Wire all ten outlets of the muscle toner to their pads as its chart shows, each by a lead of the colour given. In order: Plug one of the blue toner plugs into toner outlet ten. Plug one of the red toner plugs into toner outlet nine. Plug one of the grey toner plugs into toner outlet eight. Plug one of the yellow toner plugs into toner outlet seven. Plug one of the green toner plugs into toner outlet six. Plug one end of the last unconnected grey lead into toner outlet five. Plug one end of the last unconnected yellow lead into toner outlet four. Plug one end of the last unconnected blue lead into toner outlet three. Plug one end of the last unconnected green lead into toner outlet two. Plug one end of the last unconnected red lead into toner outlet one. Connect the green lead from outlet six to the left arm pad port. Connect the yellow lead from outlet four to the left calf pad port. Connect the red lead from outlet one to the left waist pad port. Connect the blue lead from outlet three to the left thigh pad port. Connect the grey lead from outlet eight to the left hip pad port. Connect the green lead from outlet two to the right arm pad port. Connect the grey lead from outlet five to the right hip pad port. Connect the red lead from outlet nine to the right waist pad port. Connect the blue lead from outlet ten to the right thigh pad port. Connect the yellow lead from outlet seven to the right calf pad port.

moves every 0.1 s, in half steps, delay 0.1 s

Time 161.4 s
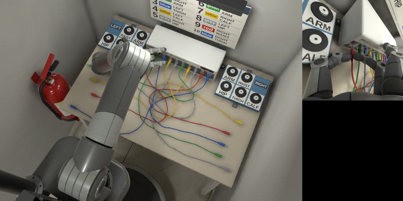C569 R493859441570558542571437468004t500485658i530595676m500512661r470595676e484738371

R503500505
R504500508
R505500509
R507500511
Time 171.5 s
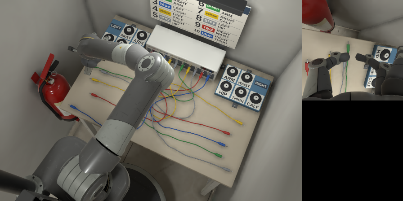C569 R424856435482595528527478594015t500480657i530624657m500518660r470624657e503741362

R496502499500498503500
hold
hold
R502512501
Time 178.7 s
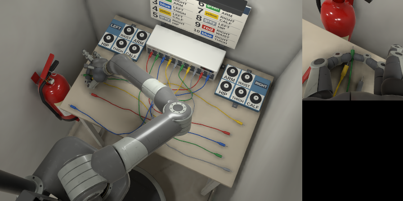C569 R417868423430570516507484599005t500485657i530612667m500512661r470618662e521785338

R500488500i500501500m500476484r500492505
R506470505501500496500t500515491r500492505
R515452513505498491500t500513493i500499500m500479487r500492505
R526436522510496482500m500480487r500492505
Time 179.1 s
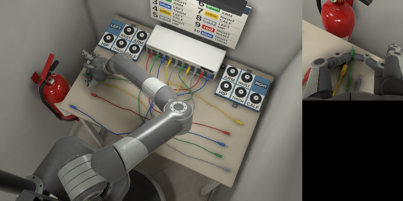C569 R418865423431571516507484598004t500485658i530609670m500512661r470609669e522781339

R536424532512494473500t500510494m500483489r500492505
R542418540513494469500t500509495i500503498m500484490r500491504
R548422542513492465500t500511493m500482488r500494503
R557434547514490460500t500509495m500484490r500495502
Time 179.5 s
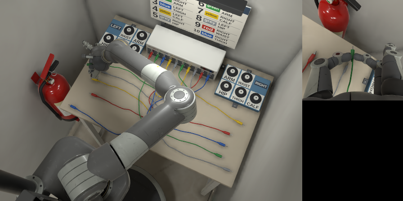C569 R426850430445581521499475597004t500485658i530602674m500512661r470599674e523760344

R561448552515490456500t500511493m500482488r500497501
R565468556516488451500t500512492i500505497m500480486
R571484558513488449500t500514492m500477485
R574494561513488446500t500515490m500475483
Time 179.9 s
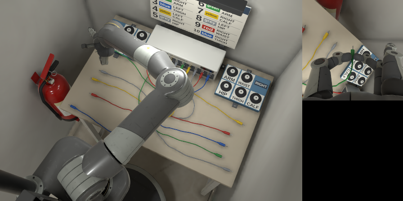C569 R442838443475593528479466592004t500485658i530605672m500512661r470594676e514735352

R576502562513486446500e443462538
R576508562512486445500r500501500e444484540
R577514560510488444500e439494543
R576520559508488442500e435506545
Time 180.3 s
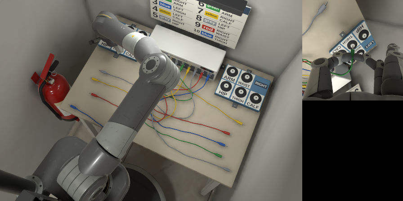C569 R457838455505594535459470586004t500485658i530608671m500512661r470594676e505731358

R574526558507488441500e432520545
R569530554506490445500e435532542
R562528551505490450500e441542537
R549530538502492460500
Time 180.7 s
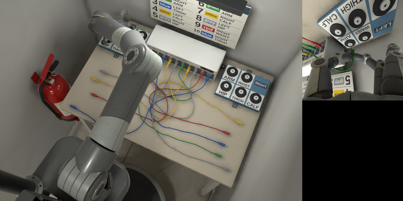C569 R474843468539582541443487581004t500485658i530608671m500512661r470595676e491735367

R534532525503496471500
R518530512501498483500
R507528504501498493500
R503522500t500515491r500499500
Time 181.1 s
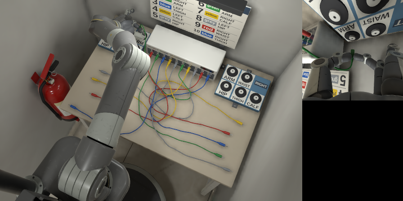C569 R482848475555572543438499579004t500485658i530608671m500512661r470595676e483743372

R500516497t500512493i500499500m500480488r500498501
R501508498t500509495m500484491r500498501
Rt500508495m500486492
Ri500496502r500501500
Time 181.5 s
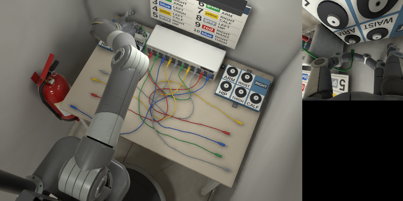C569 R483852475555571544438500578004t500485658i530606671m500512661r470593677e482745373

Ri500494503
hold
R498504499500500497500i500495502
R498508499501500493500i500495502
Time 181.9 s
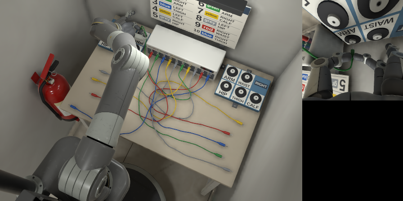C569 R483852475555571544438500578004t500485658i530601674m500512661r470594677e482745373

R498510499501500493500
R500512497502500494500i500496502
R503512497503500497500
R501510498504500501500
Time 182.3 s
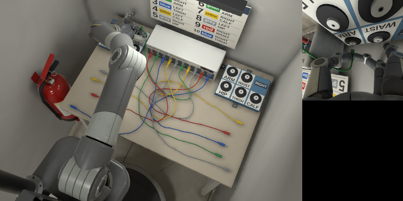C569 R483854475558568545438502578004t500485658i530596676m500512661r470594677e480747374

R501506498505500504500
R500506497505500504500
R501504498t500509495
Rm500485491
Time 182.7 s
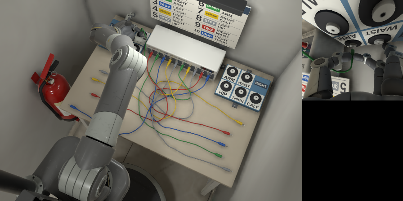C569 R483856474557567547438498578004t500485658i530594677m500512661r470594677e480748374

hold
Rt500510494m500483490
R500502500t500512492m500480487r500500499
R500504500502500501500t500514491m500477485
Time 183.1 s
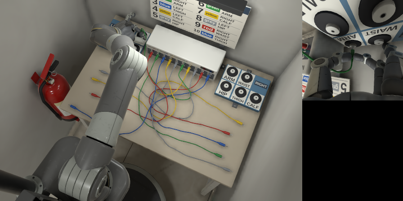C569 R483856474557567547438498578004t500485658i530594677m500512661r470594677e480748374

R499506502503500503500t500515490m500475483
R499508502503500503500t500516490m500474482
R497510500502500504500
R498510499
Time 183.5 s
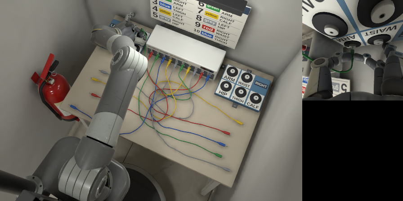C569 R483857474556567548438495578004t500485659i530594677m500512661r470594676e481748373

R500510500502500501500
hold
hold
R500502500
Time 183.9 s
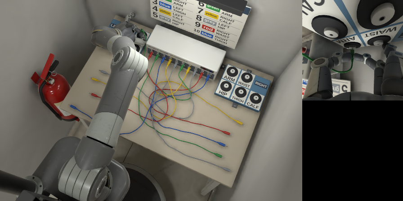C569 R483857474556567549438494578004t500485658i530594677m500512661r470594676e481748373

R500500500t500513492i500505497m500479486r500506498
R499498502t500504496i500513493m500492493r500515492
Rt500496499i500525485m500504498r500522487
Rt500494500m500507499r500516490
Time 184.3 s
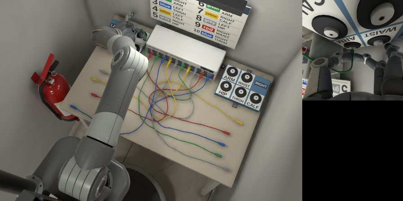C569 R483857474556567549438494578005t500484658i530608669m500512660r470608669e481748373

R500498500501498498500t500494500i500515488m500508500r500514490
R506496502508498494500t500496500i500508493m500505501r500510492
R509496505514498489500t500499500m500501500e493512505
R508496509518498484500e489516504
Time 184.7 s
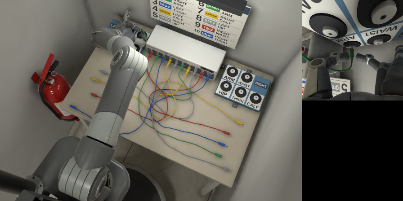C569 R484856475558562553437493577017t500479658i530624657m500519660r470623658e481749374

R508496509517498483500t500506500m500496500e486516507
R505498504510498490500m500495500
R502500501t500502500m500495500
Rt500498500m500495500
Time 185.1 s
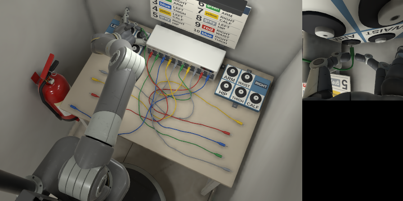C569 R485856476562553558436491576009t500483658i530625657m500515660r470624657e479751374

Rt500502499i500499501m500496498
Rt500509495i500494505m500486492r500495505
Rt500516491i500493506m500478485r500493506
Rt500517490i500492506m500476484r500493506
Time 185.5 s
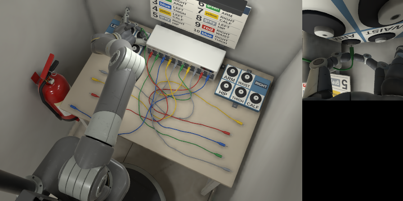C569 R485856477562553558436491576006t500483657i530622660m500512659r470622659e479751374

R500502500i500492506r500492506
R498508499t500515491i500492506m500477485r500492506
R498516496t500512493i500492505m500481489r500492506
R498522496t500514492i500492505m500479487r500492505
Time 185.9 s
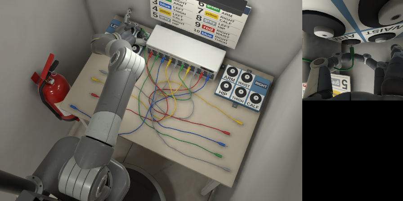C569 R485856477562552559436491576004t500485657i530612667m500512659r470612667e478751374

R498526499t500515491i500492505m500477485r500493505
R498528499t500516491i500492505m500475485r500494503
R500530497i500492505
Ri500494503r500499500
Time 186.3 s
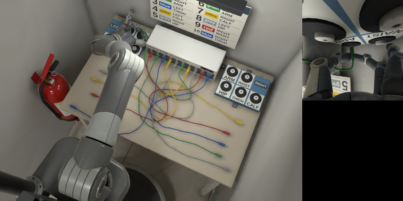C569 R485857476562552559435491576004t500485657i530602673m500512658r470605672e478753375

R498524499497500500500r500495502
Rr500494503
Ri500498501r500494503
Ri500497501r500494503
hold
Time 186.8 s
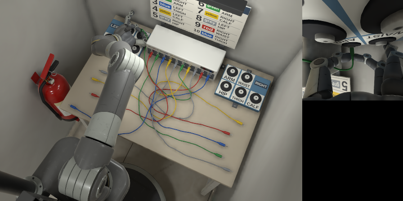C569 R485857477562552559435491575004t500485657i530595676m500512658r470599675e478753375

R498520499t500515492i500500499m500477486r500497501
R498510499t500508495i500512494m500486492r500506497
R498504499t500499499i500523487m500500499r500513493
R500502500t500494501i500521487m500507502r500525483
Rt500494501i500516489m500508502r500521485
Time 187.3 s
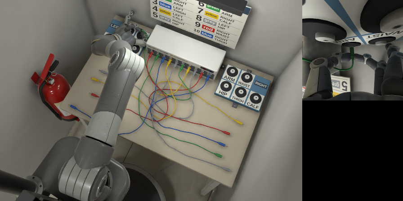C569 R485857476561553559435491575006t500484657i530606670m500512659r470604672e478752375

Rt500495501i500511491m500507502
Rt500496501m500503501
R501500498m500500499
Rm500499500
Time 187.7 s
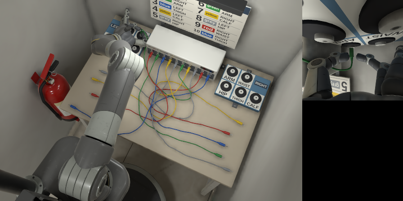C569 R484858477562553559435492576019t500478658i530624657m500520661r470625657e478752375

R500500497t500501500m500498499
R498498496m500498500
R492492491m500499500
R483484483t500501500
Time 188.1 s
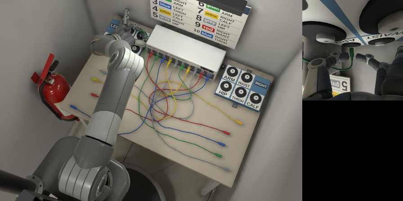C569 R484857476562553558435492576016t500479658i530625657m500518660r470625657e478752375

R473474473502500501500t500501500e509470495
R464464462503500505500e515456491
R459454459505500512500e517442488
R456446456508500522500e532434480
